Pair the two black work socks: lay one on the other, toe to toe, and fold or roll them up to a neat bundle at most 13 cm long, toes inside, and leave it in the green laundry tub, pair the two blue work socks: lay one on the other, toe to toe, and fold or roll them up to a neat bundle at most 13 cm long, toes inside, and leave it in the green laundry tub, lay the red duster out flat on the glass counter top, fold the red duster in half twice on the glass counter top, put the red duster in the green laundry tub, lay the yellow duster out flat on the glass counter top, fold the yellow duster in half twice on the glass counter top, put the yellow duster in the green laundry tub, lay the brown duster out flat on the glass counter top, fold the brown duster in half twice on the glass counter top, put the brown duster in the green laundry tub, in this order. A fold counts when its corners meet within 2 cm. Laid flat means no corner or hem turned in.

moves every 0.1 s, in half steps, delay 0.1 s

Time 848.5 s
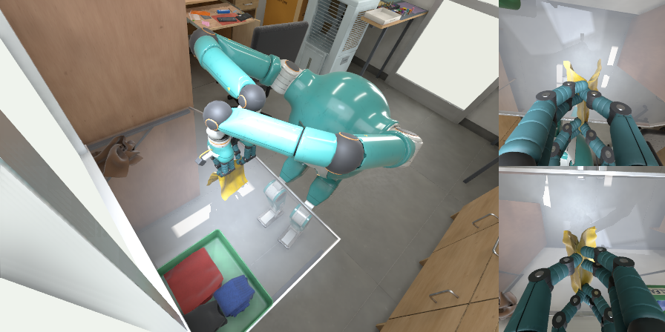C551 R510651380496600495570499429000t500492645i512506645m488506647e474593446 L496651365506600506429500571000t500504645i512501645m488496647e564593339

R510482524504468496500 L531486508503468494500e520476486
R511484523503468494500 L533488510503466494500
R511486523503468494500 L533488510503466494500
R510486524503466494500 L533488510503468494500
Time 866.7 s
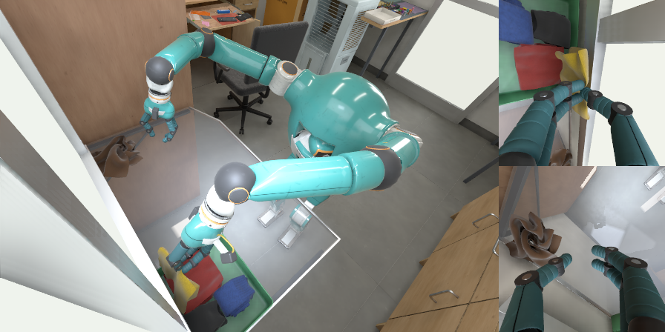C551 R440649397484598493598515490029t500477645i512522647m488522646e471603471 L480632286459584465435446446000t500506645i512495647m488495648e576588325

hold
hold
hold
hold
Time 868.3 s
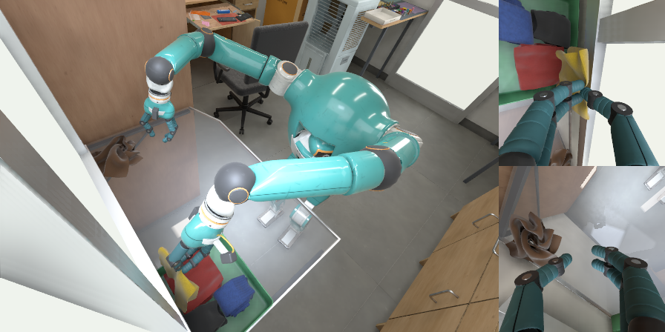C551 R440649397484598493598515490029t500477645i512522647m488522646e471603471 L480632286459584465435446446000t500506645i512495647m488495648e576588325

hold
L494512492499500504500
L489526486497500506500
L487534482496500504500
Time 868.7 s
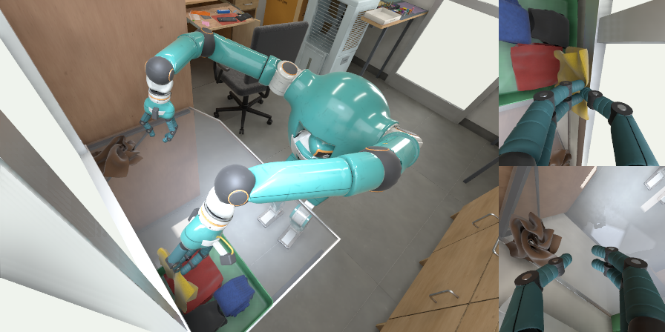C551 R440649397484598493598515490029t500477645i512522647m488522646e471603471 L479633285457583464436444447000t500506645i512495647m488495648e576588325

L486530483496500504500
L487526484496500504500
L490526487497500503500
L489526489499500504500
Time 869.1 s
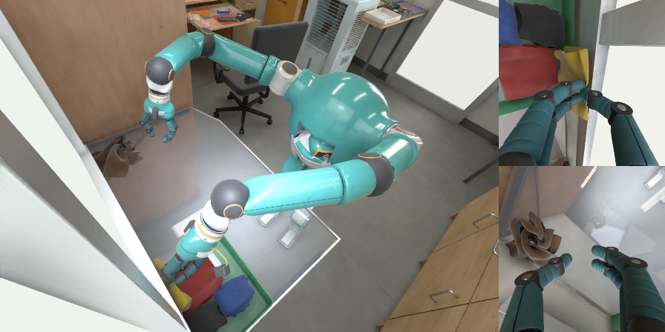C551 R440649397484598493598515490029t500477645i512522647m488522646e471603471 L476640282455581462438441448000t500506645i512495647m488495648e574593324

L490526490
L501528501500500500500
L516530516503500497500e513484493
L530534524504500493500e523476489
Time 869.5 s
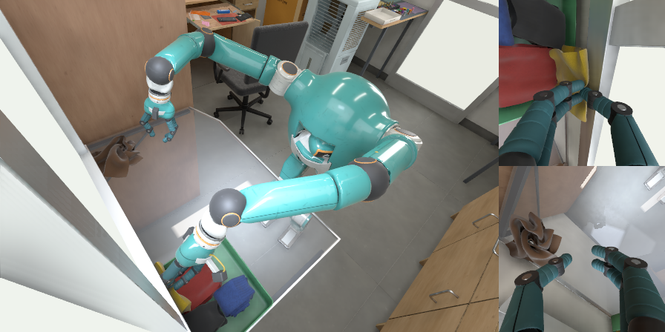C551 R440649397484598493598515490029t500477645i512522647m488522646e471603471 L476647282455581462438441448000t500505645i512495647m488495648e575595323

L538530530507500490500
L533526527508500489500
L524522521508500491500
L520524520508500491500
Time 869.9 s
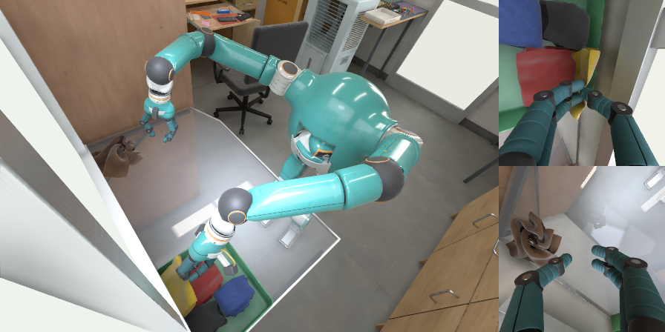C551 R440649397484598493598515490029t500477645i512522647m488522646e471603471 L482652287460585466435447445000t500505645i512495647m488495648e578592321

L520522517507500490500
L520524517508500489500
L520528517511500489500
L518530515510500490500
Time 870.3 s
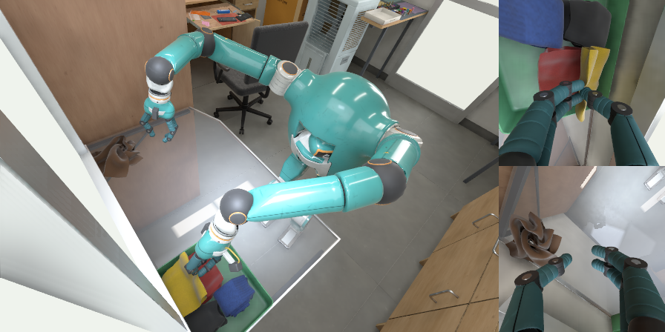C551 R440649397484598493598515490029t500477645i512522647m488522646e471603471 L487658291467590473431457442000t500505645i512495647m488495648e579593319

L518530515508500489500
L517526514508500489500
L514524511508500489500
L513522510508500489500
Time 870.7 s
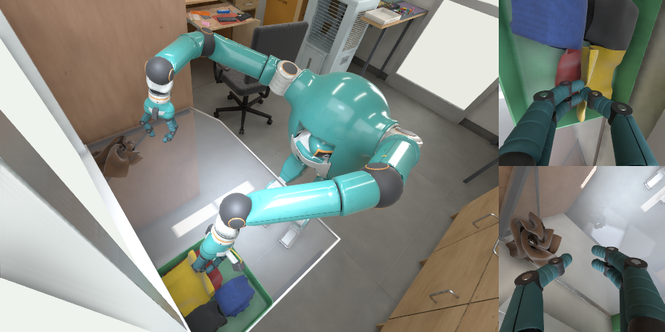C551 R440649397484598493598515490029t500477645i512522647m488522646e471603471 L490664294473594477428465440000t500505645i512495647m488495648e579594319

L511522511508500489500
L510518510508500491500
L509514508508500491500
L510514507506502491500
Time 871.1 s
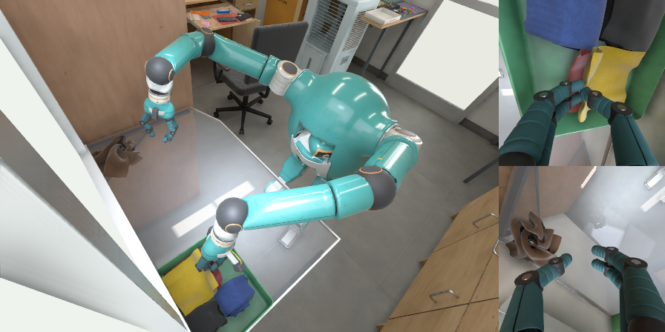C551 R440649397484598493598515490029t500477645i512522647m488522646e471603471 L493668296480597484426474438000t500505645i512496647m488495648e577598319

L507514507504500493500
L504508504504500496500
hold
hold
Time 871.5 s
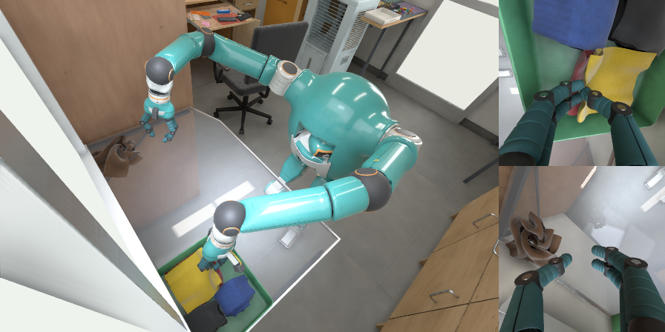C551 R440649397484598493598515490029t500477645i512522647m488522646e471603471 L494670298484598487425480437000t500505645i512496647m488495648e576600319

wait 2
L501496499t500480488i500516491m500518490
L503494500t500494495i500504496m500505495
L501496501t500510499i500490499m500490498
Lt500515500i500485500m500486499
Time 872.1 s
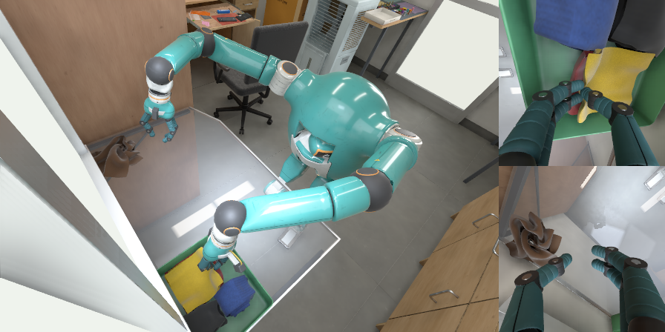C551 R440649397484598493598515490029t500477645i512522647m488522646e471603471 L495670298484598487425480437000t500506644i512494646m488494646e576600319

Lt500517502i500484501m500484501
Lt500509501i500491501m500491501
Lt500502500i500497500m500497500
hold
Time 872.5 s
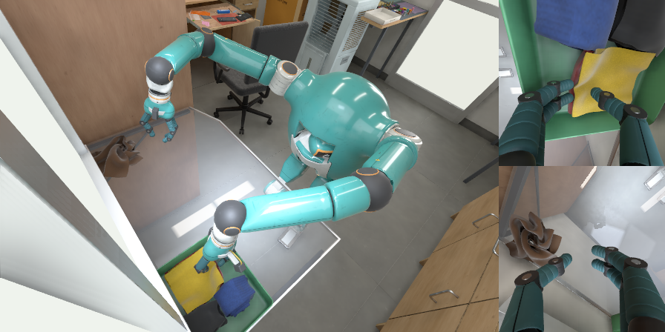C551 R440649397484598493598515490029t500477645i512522647m488522646e471603471 L495670298484598487425480437025t500522645i512480647m488479646e576599319

L500494500
L500486500
L500478500
L501478501
L499470501499500501500
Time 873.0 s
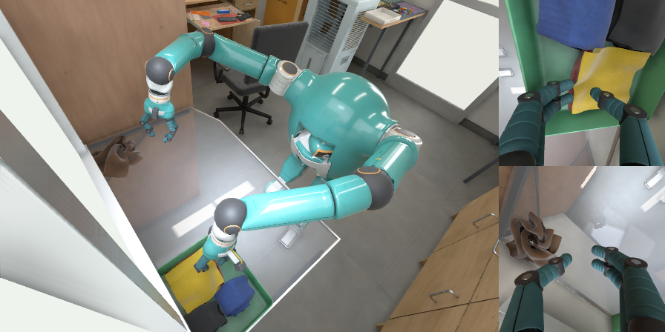C551 R440649397484598493598515490029t500477645i512522647m488522646e471603471 L495667298484598487425480437024t500521645i512480646m488480646e576598320

L494452503497500503500
L490436504497500503500
L492434506497500503500
L492450506497500503500
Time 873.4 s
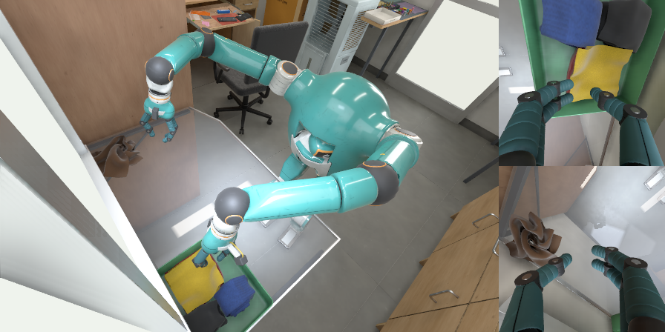C551 R440649397484598493598515490029t500477645i512522647m488522646e471603471 L494657298483597486425477437024t500521645i512480646m488480646e577594321

L496476501
hold
hold
hold
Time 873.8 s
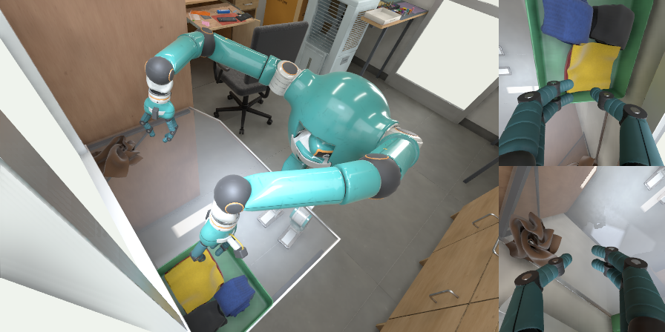C551 R440649397484598493598515490029t500477645i512522647m488522646e471603471 L493650299481597484426476438024t500521645i512480646m488480646e577591322

R476508501 L507498516504496496500t500499500i500501500m500501500
R453518502500500503500 L513496530507492493500t500495499i500504499m500503499
R442522502 L516494535508492491500t500499500i500501500m500501500
R442520502499500504500 L516494535508492491500t500501501m500500501
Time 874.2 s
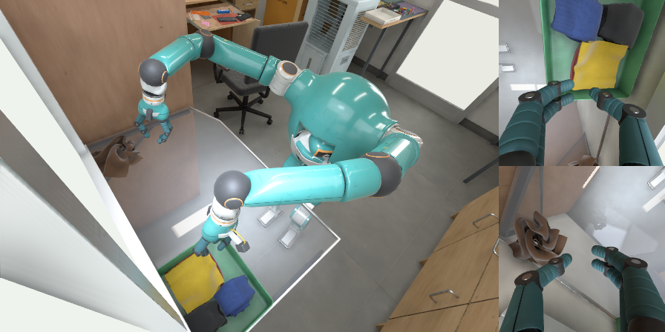C551 R432652397483598493598516490029t500477645i512522647m488522646e470605469 L495650304486598488427481434020t500518645i512482646m488481646e577590323

R443520500 L516492535508490491500t500502501m500499501
R442520502 L516494535508490491500e497486511
R443520500e499506479 L517496534508490491500
R445522502499500504500 L517498531508490491500
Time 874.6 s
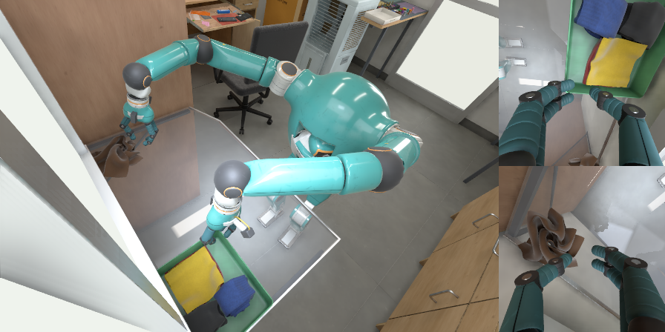C551 R421656397483598492598517490029t500477645i512522647m488522646e470607466 L498649311492599493431489428022t500520646i512481646m488481647e577588324

R448520499 L517500528510490493500
R451526502 L517510525511490491500
R450522499 L516508521510490493500
R450522499 L516510521510490493500
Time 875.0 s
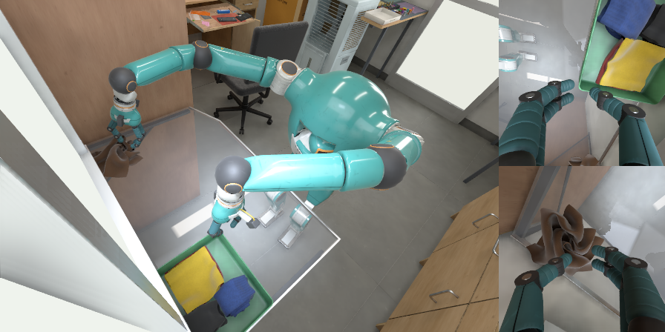C551 R410661397481598492598518490029t500477645i512522647m488522646e469610460 L502649317497600499437498423022t500520646i512481646m488481647e577586325

R452522497 L516512521510490493500
R455522497 L516512521511490491500
R472522497 L517512520511490491500
R490524499 L517510520510488493500
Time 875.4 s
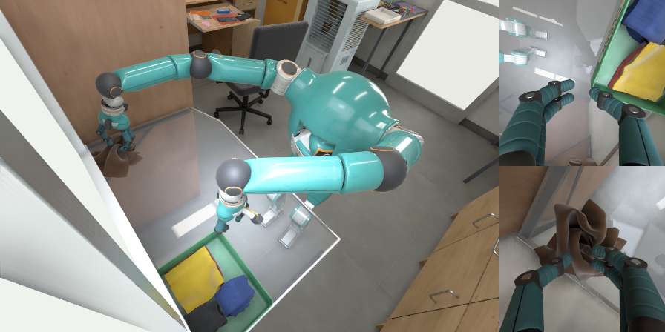C551 R400666397481598491598518490029t500477645i512522647m488522646e469613450 L505652322503600507443507418022t500520646i512481646m488481647e578587324

R499524501 L517510520510488493500
R501524501500500500500 L516510521510490493500
R500524500 L516512521510490493500
R500524500 L516512518510490493500
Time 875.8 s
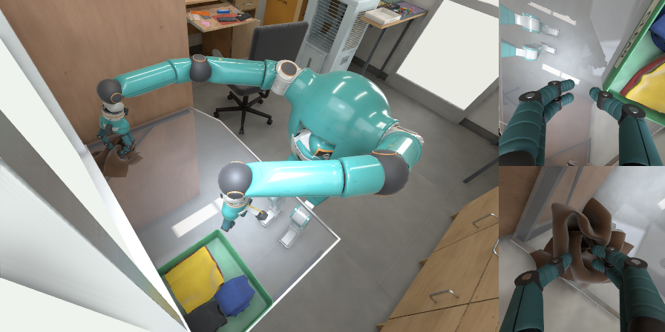C551 R400671397481598491598518490029t500477645i512522647m488522646e469616449 L509654326507599515450516415022t500520646i512481646m488481647e579588322

R500516500 L511506511507494496500
L504502504
hold
hold
hold
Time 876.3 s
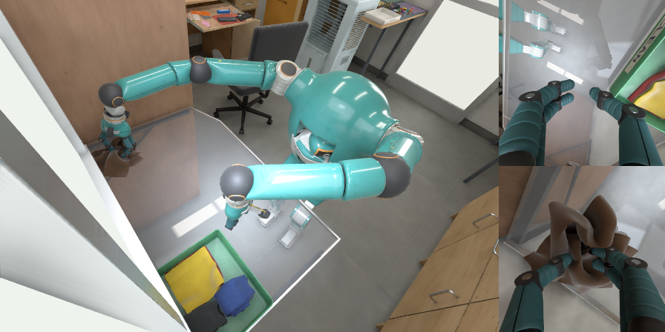C551 R400673397481598491598518490029t500477645i512522647m488522646e469618449 L511655328509598519454521414022t500520646i512481646m488481647e580588321

R513500499500502500500
R525500494
R535500493499504499500
R541500493500506497500
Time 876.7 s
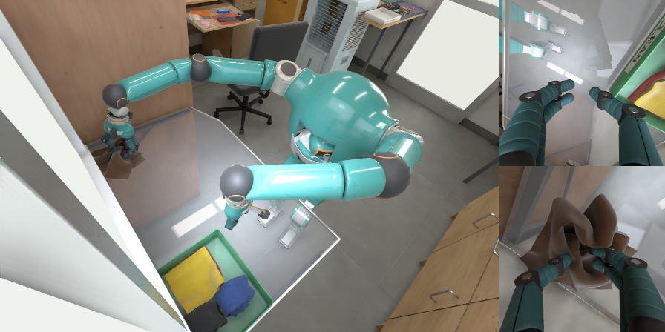C551 R403673396481598492598518489029t500477645i512522647m488522646e468617452 L510655328509598519454521414022t500520646i512481646m488481647e579589321

R547500490500506497500
R551500489500506497500
R554500489500506497500
R554500489500506497500
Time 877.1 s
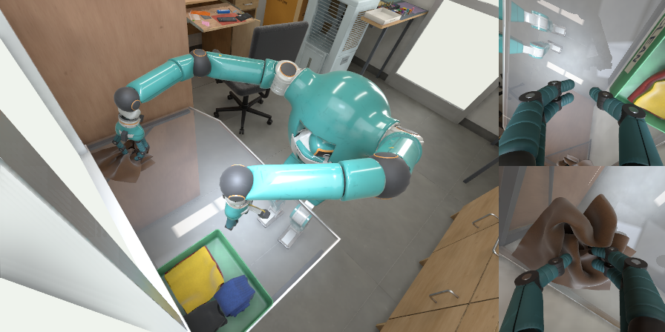C551 R414673394482598493597517484029t500477645i512522647m488522646e468616458 L510655328509598519454521414022t500520646i512481646m488481647e579589321

R535500493
hold
hold
hold
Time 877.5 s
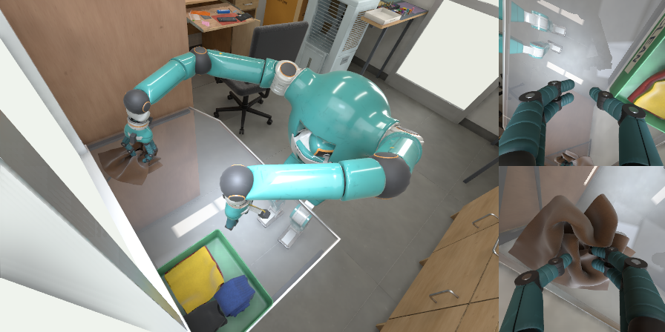C551 R420673393482598493597516482029t500477645i512522647m488522646e468615461 L511655328509598519454521414022t500520646i512481646m488481647e579589321

hold
R513500496500502500500
R527500493
R538500490499504499500
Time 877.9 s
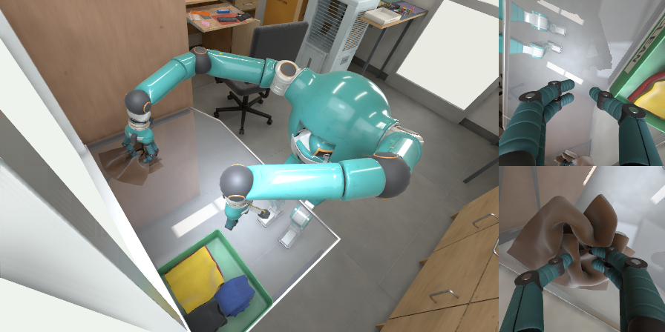C551 R421673392483598493597516481029t500477645i512522647m488522646e468615461 L510655328509598519454521414022t500520646i512481646m488481647e579588321

R544500490
R549502487500504497500e500492503
R555502484500506497500e501490504
R559500483500508497500e501490501
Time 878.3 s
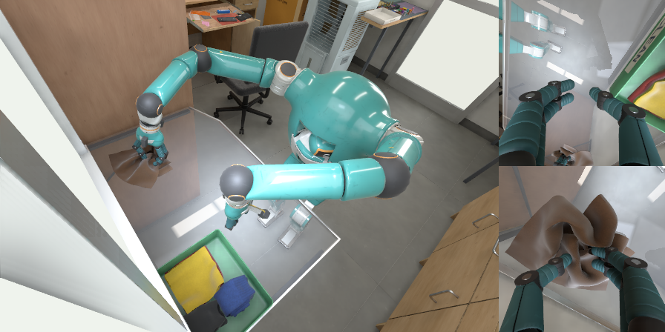C551 R431674390484598493597515478029t500477645i512522647m488522646e468614463 L510656328509598519454521414022t500520646i512481646m488481647e579589321

R564498484500508497500
R566500481500506497500
R571502480500506497500
R573500480500508497500
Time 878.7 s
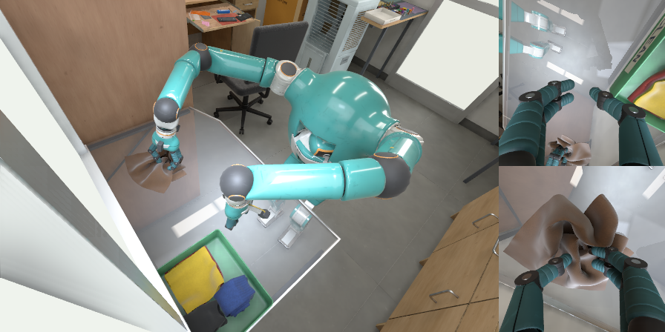C551 R447674385485599494595513473029t500477645i512522647m488522646e468613462 L510655328509598519454521414022t500520646i512481646m488481647e579589321

R573500480500508497500
R575500479500508497500
R576500480500508497500
R575500481499508496500
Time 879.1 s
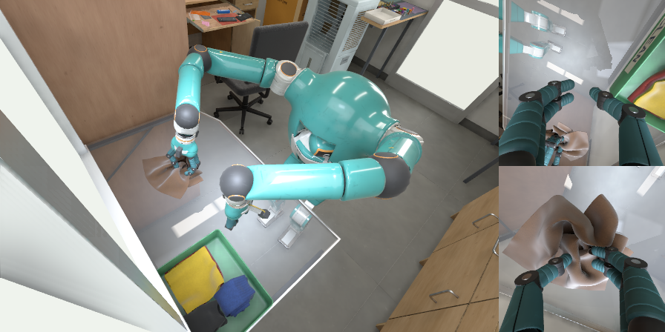C551 R462674382486599495594512467029t500477645i512522647m488522646e468613459 L510655328509598519454521414022t500520646i512481646m488481647e579589321

R576500480499506496500
R573500480500506497500e501496470
R572500481500508497500e504492462
R569500481501508496500
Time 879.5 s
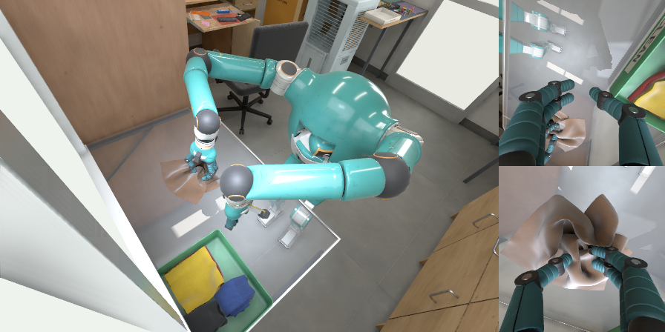C551 R478674377487599495592510462029t500477645i512522647m488522646e469613454 L510656328509598519454521414022t500520646i512481646m488481647e579589321

R565500483500506497500
R562502483500506497500
R558500484500506497500
R551500486500506497500
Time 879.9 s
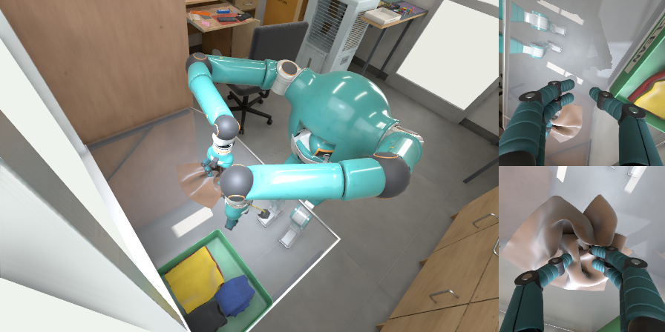C551 R492674374489599496590508457029t500477645i512522647m488522646e470613446 L510655328509598519454521414022t500520646i512481646m488481647e579589321

R547500487
R540500489499504499500
R531500491
R518500496
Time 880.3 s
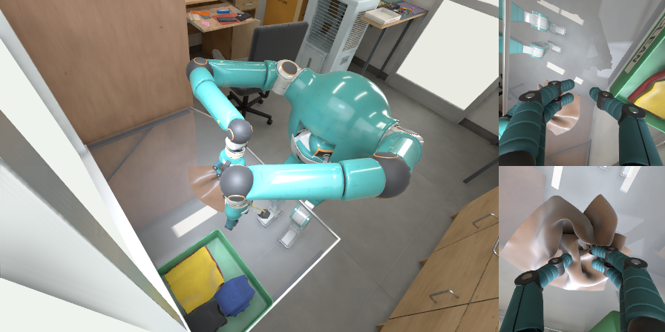C551 R501674371490599495589507454029t500477645i512522647m488522646e471614439 L510655328509598519454521414022t500520646i512481646m488481647e579589321

hold
hold
hold
L483512520506502497500
L468524541513506493500
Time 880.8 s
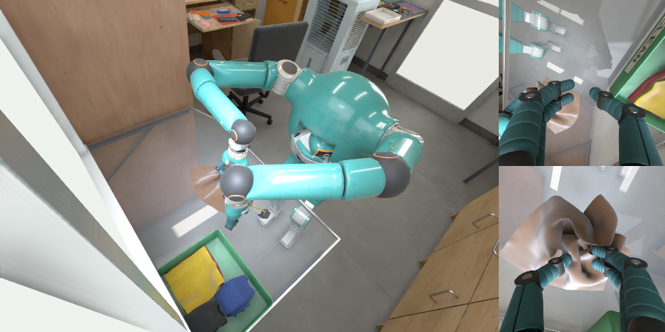C551 R503674371490599495589507454029t500477645i512522647m488522646e471614438 L510656329509598519454521414022t500520646i512481646m488481647e578590322

L462532550514508489500
L466530545513508490500
L475528540510506493500
L482528535507504496500
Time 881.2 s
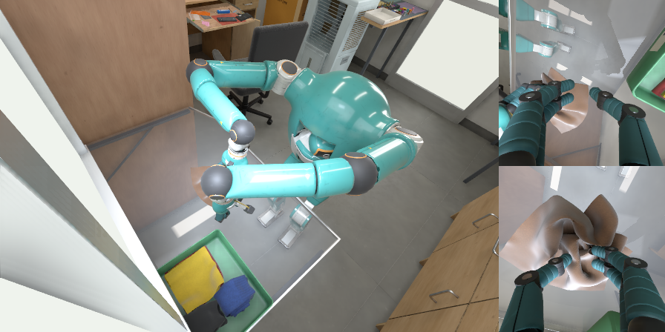C551 R503674371490599495589507454029t500477645i512522647m488522646e471614438 L503662339517594528451533419022t500520646i512481646m488481647e566601330

L487528533506504497500
L490528530507504496500
L493528527507504496500
L494528525506504497500
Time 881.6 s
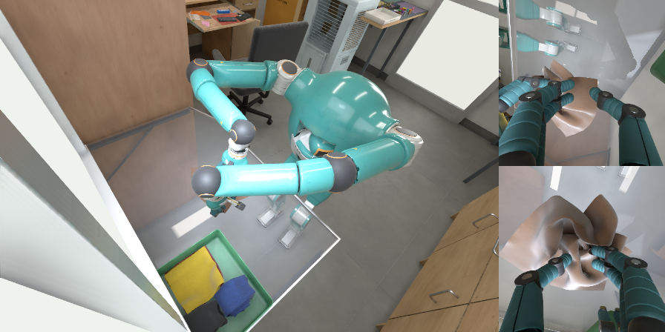C551 R503674371490599495589507454029t500477645i512522647m488522646e471614438 L500668346521592532450539423022t500520646i512481646m488481647e562607335

L497518517503504497500
hold
hold
hold
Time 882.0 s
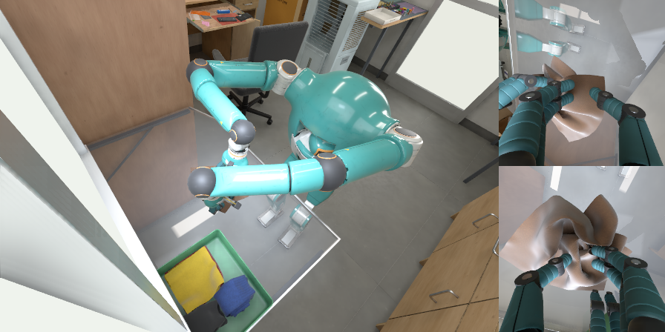C551 R503674371490599495589507454029t500477645i512522647m488522646e471614438 L500671349523591534449541425022t500520646i512481646m488481647e560609337

hold
L500506500
L500514500
L500518500
L500518500
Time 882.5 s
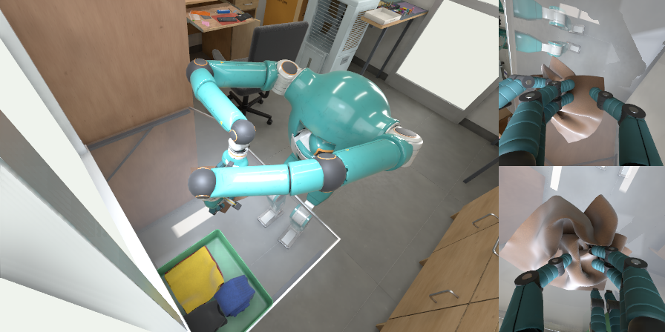C551 R503674371490599495589507454029t500477645i512522647m488522646e471614438 L500672349523591534449541424022t500520646i512481646m488481647e560610337

L500518500
L500518500
L499510493497500503500
L496506487496502504500
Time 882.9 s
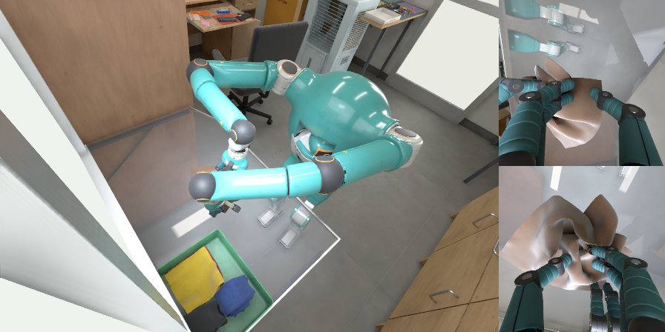C551 R503674371490599495589507454029t500477645i512522647m488522646e471614438 L500676349523591534449541424021t500519645i512481646m488481647e560612337

L493506482494502506500t500503501
L491506480493502504500t500504501
L491504480493502504500t500506501
L493504482493502504500t500507502
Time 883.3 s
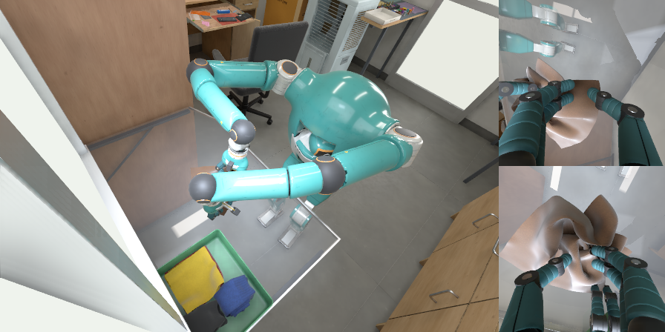C551 R503674371490599495589507454029t500477645i512522647m488522646e471614438 L498676345520593529447536423019t500517644i512481646m488481647e560612336

L493504482493502504500t500507502
L493504482493502504500t500507502
L496504487496502504500t500508503
hold
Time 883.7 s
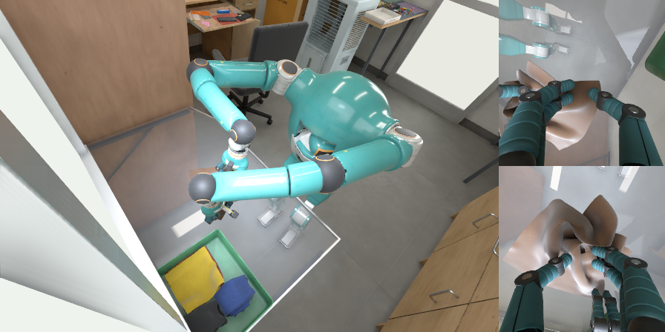C551 R503674371490599495589507454029t500477645i512522647m488522646e471614438 L497676342518595524444530423020t500518644i512481646m488481647e560611337

Lt500508503
hold
hold
R497484500501498499500t500503500i500497500m500497500 L500502500
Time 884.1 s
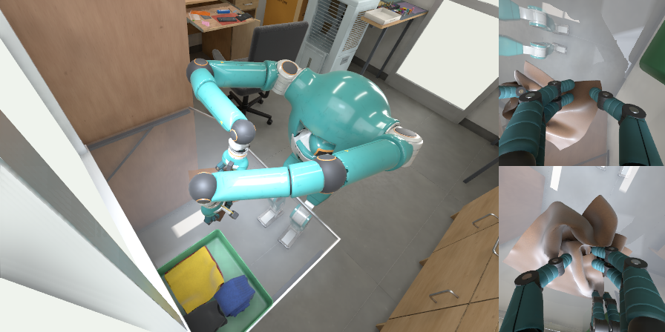C551 R503674371490599495589507454029t500477645i512522647m488522646e471614438 L497676341517596524444529423022t500520645i512481646m488481647e560610336

R494468500501496499500t500506499i500495499m500495499 L500498500
R490464501500494500500t500513496i500489497m500490497 L501494499t500507502
R486470503501490501500t500516494i500487496m500487496 L500492497t500505501
R476478507503484497500t500496502i500502501m500502501 L500494500496496501500t500502500
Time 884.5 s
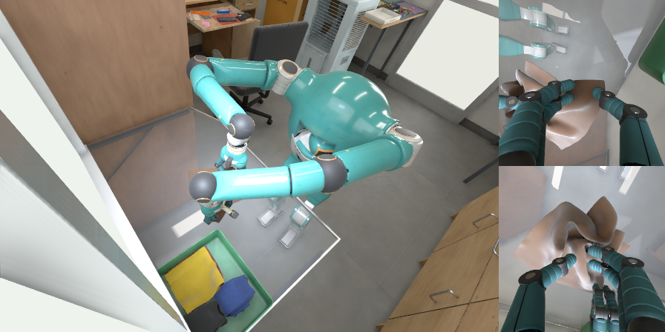C551 R501668371490599495590507458012t500486643i512515645m488515645e471612439 L497675341517596524444529423028t500525647i512481646m488481647e561610336

R466486511504476496500 L500498503490492504500t500497499
R459494516504470496500 L500498503489490506500t500495498
R465496513504476496500 L500498503492492506500t500495499
R480500506503488497500t500499500i500502500
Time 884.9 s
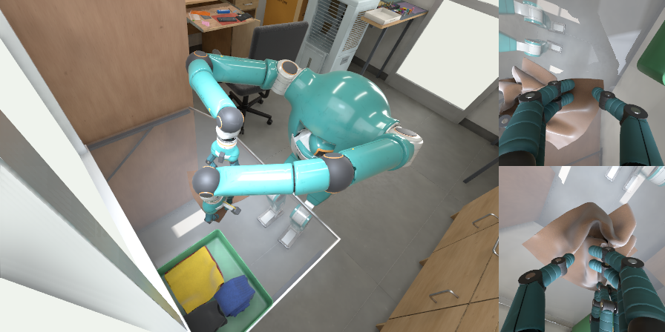C551 R493665374494600497597505477022t500480646i512518646m488518646e470611445 L497675341512598518448522418025t500522646i512481646m488481647e563605334

hold
hold
R480502506501488499500 L500500500496498501500
R460504511503474497500 L500500500492496506500
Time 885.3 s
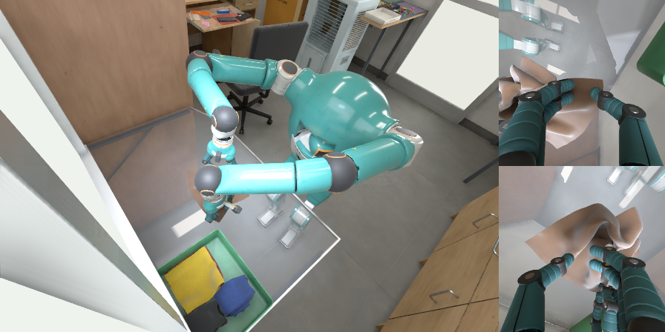C551 R492665374495600498598505479023t500480646i512520646m488519646e470611445 L497675341512598517448521417023t500521646i512481646m488481647e563604333

R453504516503470494500 L499500501490494507500
R453504516503470494500 L499500501492494506500
R455508514503470497500 L500500500492494506500
R456512513503470497500 L500502500492494506500
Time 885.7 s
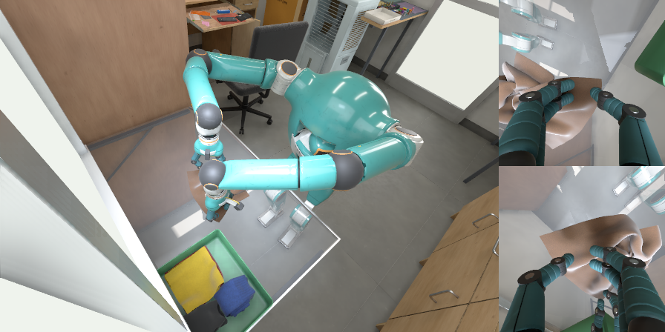C551 R482666377499600499600501501023t500480645i512520646m488519646e469612450 L496675341507599511451513414023t500521646i512481646m488481647e565600332

R460518511501474499500 L499500501490494504500
R462522513500478500500 L499500501489494506500
R465526513500480500500 L500500500490494507500
R469528511500480500500 L499500499492496506500
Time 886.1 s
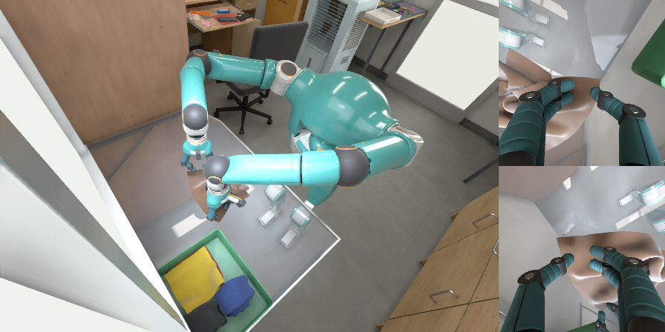C551 R474670380500600500598500520023t500480645i512520646m488519646e468614454 L496675341502600503454504411023t500521646i512481646m488481647e566597332

R482520507 L499500499494498503500
R492508503500496500500
hold
hold
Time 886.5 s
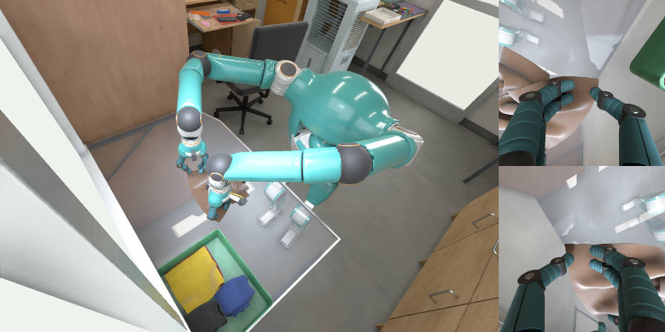C551 R470674381500600500596500527023t500480645i512520646m488519646e468616456 L496675341500600500456500410023t500521646i512481646m488481647e567595333

hold
hold
R501498499
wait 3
R499512501500500497500 L499508501501500499500
